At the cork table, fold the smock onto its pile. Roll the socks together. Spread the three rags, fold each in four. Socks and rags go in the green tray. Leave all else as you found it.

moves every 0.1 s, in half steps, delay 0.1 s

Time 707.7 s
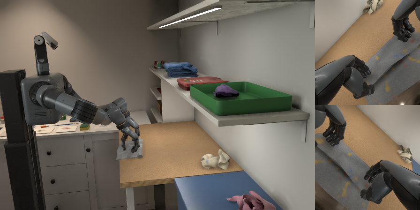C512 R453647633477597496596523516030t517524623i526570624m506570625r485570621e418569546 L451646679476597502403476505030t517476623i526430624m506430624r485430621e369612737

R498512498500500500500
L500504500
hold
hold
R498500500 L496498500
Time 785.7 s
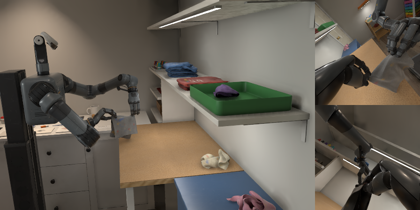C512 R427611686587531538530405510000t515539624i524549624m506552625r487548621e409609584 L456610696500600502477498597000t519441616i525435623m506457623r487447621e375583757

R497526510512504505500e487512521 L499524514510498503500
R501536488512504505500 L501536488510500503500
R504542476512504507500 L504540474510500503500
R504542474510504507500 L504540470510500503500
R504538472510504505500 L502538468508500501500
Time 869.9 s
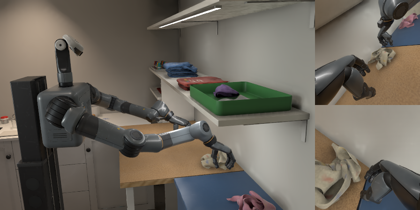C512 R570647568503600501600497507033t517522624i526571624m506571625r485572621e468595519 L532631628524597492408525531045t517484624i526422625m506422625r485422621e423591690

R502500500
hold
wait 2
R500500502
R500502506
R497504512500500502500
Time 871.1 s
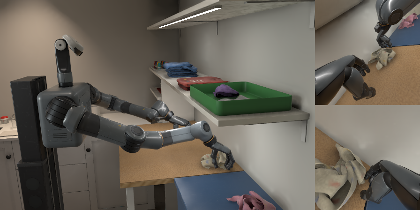C512 R570649573500600500600500506033t517522624i526571624m506571625r485572621e468594525 L532631628524597492408525531045t517484624i526422625m506422625r485422621e423590690

R497506510
R497504508
hold
hold
hold
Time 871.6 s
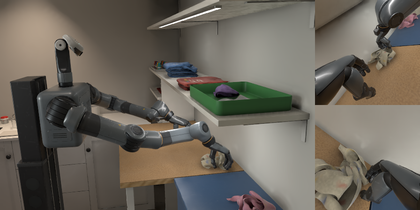C512 R569651575500600500600500506033t517522624i526571624m506571625r485572621e468594527 L532631628524597492408525531045t517484624i526422625m506422625r485422621e423591690

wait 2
R500502500
R500504500
hold
R500502500
hold
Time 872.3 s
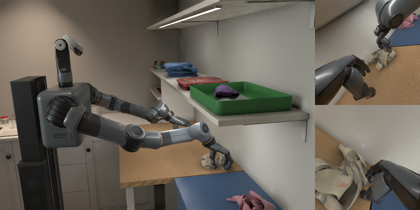C512 R569651575500600500600500506033t517522624i526571624m506571625r485572621e467594527 L532631628524597492408525531045t517484624i526422625m506422625r485422621e423591690

hold
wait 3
R500502498
hold
R500502500
hold
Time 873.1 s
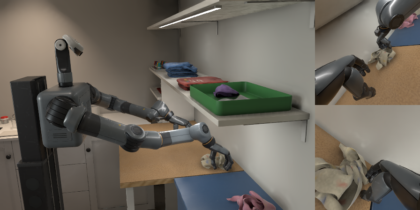C512 R569652575500600500600500506033t517522624i526571624m506571625r485572621e467594527 L531631628524597492408525531045t517484624i526422625m506422625r485422621e423591690

R498502500
hold
hold
R500502500t500505500i500497500m500496500r500497500
Rt500506500i500496500m500495500r500495500
Rt500506500m500495500
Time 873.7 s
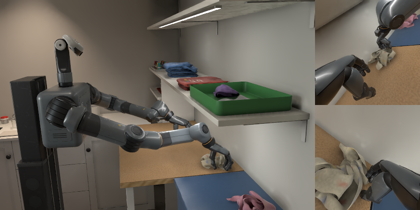C512 R569652575500600500600500506032t517523624i526571624m506571624r485571621e467594527 L531631628524597492408525531045t517484624i526422625m506422625r485422621e423590690

Rt500505500i500495500m500495500r500495500
Rt500505500m500495500r500495500
Rt500505500i499495500m500495500
Rt500505500i499494500m500495500r500495500
Rt500505500i499493500m500495500r500495500
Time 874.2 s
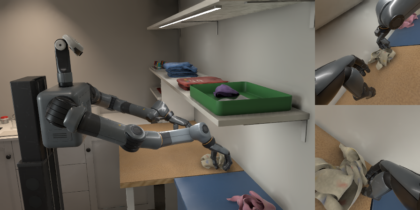C512 R569652575501600500600499506018t517531624i525569625m506563625r486563621e467594527 L531631628524597492408525531045t517484624i526422625m506422625r485422621e423591690

Rt500505500i500497499m500495500r500495500
Rt500505500m500495500r500495500
Rt500505500m500495500r500495500
R498502500t500505500m500495500r500495500
Rt500505500i500499500m500495500r500495500
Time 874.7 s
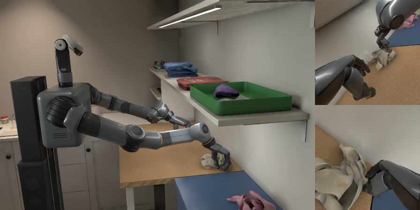C512 R569652575501600500600499506007t517538624i525567625m506556625r487557621e467594527 L531631628524597492408525531045t517484624i526422625m506422625r485422621e423591690

Rt500506500m500494500r500495500
Rt500505499m500499499r500499500
Rt501515494i499490497m500495497
R500504500t503526488i499483495m500492495r500501500
Rt504530484i498481494m500489495
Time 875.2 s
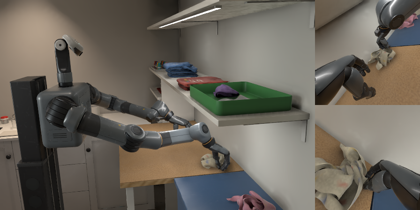C512 R569652575500600500600500506000t517545624i525566625m506552625r487551621e467594527 L531631628524597492408525531045t517484624i526422625m506422625r485422621e423591690

Rt503523487
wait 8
R500504500
hold
hold
R500496500500500500500
R498490498
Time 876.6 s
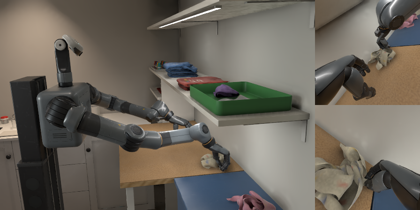C512 R569652575500600500600500506000t518552621i525560624m506550625r487552621e467594528 L531631628524597492408525531045t517484624i526422625m506422625r485422621e423590690

R498480496500500498500
R496472494500500496500
R493464489501498492500
R487462487501498490500
R481464483501498490500
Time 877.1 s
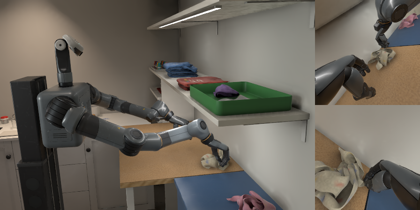C512 R568645574505600500600495507000t518552621i525560624m506550625r487552621e467596521 L531631628524597492408525531045t517484624i526422625m506422625r485422621e423590690

R477466480501496490500
R473470480503494488500
R469472482503494486500t503520488m500492495
R467476480501494486500
R465478480501494488500t502514492i499491497m500494496
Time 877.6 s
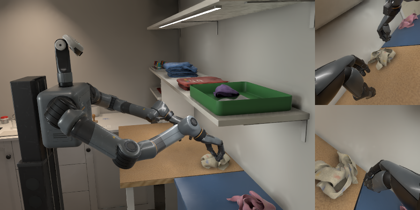C512 R561636569518598502598482511000t518552621i525560624m506550624r487552621e463602506 L532631628524597492408525531045t517484624i526422625m506422625r485422621e423590690

R463480481501494488500t501506496i500496499m500496498
R463480483503494486500t500498499i500501500m500499499e473512450
R461482483503492486500t499494501i500503501m500500501
R459484483503492488500i500503501
R459486485503494488500
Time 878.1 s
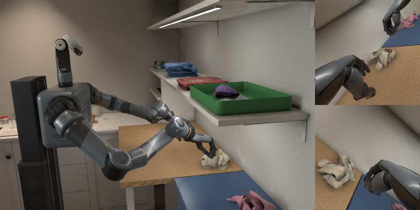C512 R551630564530595505594469517000t518548621i525562624m506550624r487552621e455607492 L532631628524597492408525531045t517484624i526422625m506422625r485422621e423590690

R461488487503494488500
R465490490503494490500m500501500
R470494492503494490500i500499500
R476496492
R484498497500498496500
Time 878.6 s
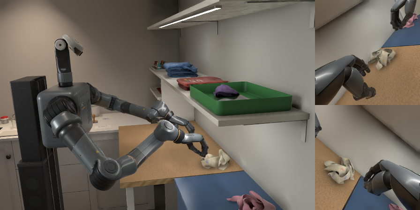C512 R542628561539591510589459521000t518547621i525563625m506550624r487552621e446611482 L531631628524597492408525531045t517484624i526422625m506422625r485422621e423590690

R492498499
R498500500
Rt499497500
hold
hold
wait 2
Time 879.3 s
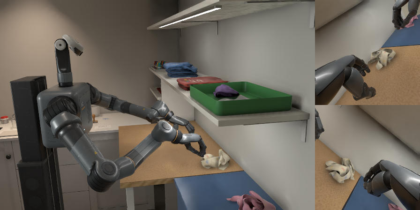C512 R540627561541591510588458521000t518546620i525562625m506550624r487552621e444611481 L531631628524597492408525531045t517484624i526422625m506422625r485422621e423590690

Rt498493502i500495500m500502501 B500500505
B500500519
R500500502i499495500 B500500537
Ri499494500 L498500504 B500500548
L498500506 B500500544
Rt500498501i500495500 B500500528
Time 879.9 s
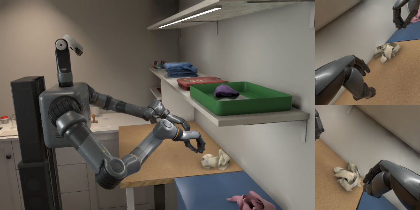C512 R541627572540591513587458527000t517540622i524557625m506551625r487552621e452611487 L527631638524597494406525524045t517484624i526422625m506422625r485422621e412590693

Rt501507497i500494497m500497498
R501500492t503518492i499489494m500494496 L503500492
Rt504527487i499485492m500491495
Rt503519492i499489495m500494497
Rt502510496i499493497m500497499
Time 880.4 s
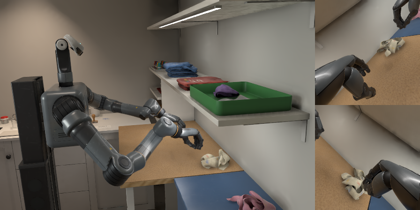C512 R540627583539591515585458533000t516543621i524551623m506550623r487552621e456611491 L522631648525597496405525517045t517484624i526422625m506422625r485422621e405591695

Rt501501499i500498499m500499500
Rt500495501i500501501m500501501
hold
hold
Rt500502499i500498499m500499499
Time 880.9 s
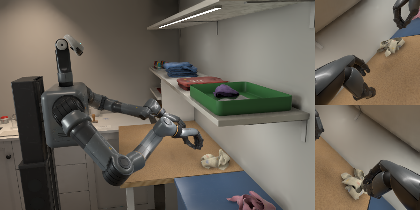C512 R540627583539591515585458533000t516540622i524553625m506550625r487552621e456611491 L522631648525597495405525517045t517484624i526422625m506422625r485422621e406591695

R500500502i500499499m500500499r500502500
R504500506500500502500t500493501i501509501m500511502r499509501
R507500511498500504500t500480502i502519501m500522501r498519501
R511500515498500506500t500476502i502521501m500524501r498522500
R513500521497498508500i502516500m500516499r499515499
